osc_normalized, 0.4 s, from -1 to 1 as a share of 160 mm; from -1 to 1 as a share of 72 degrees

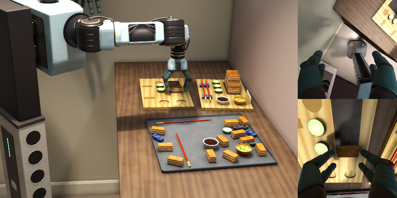R 527 -185 43, -5 -7 -100, 81 -59 0, 61, tips 19 -38 131, 19 39 131, -19 36 131, -19 -37 131. L 349 219 335, 0 0 -100, 0 -100 0, 112, tips 19 66 131, 19 -66 131, -19 -66 131, -19 66 131. Base. Camera -676 -1403 789, 59 69 -43, 76 -65 2

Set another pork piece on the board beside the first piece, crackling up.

[-0.003, -0.006, 0.050, 0.000, 0.000, 0.000, -0.06, 0.000, 0.000, 0.000, 0.000, 0.000, 0.000, 0.000, 0.007, 0.001, 0.000, 0.000, 0.000, 0.000, 0.000, 0.000, 0.000, 0.000, 0.000, -1.00, 0.000, 0.000, 0.000, 0.000, 0.000, 0.000, 0.000, 0.000, 0.000, 0.000, 0.000, 0.000, 0.000, 0.000, 0.000]
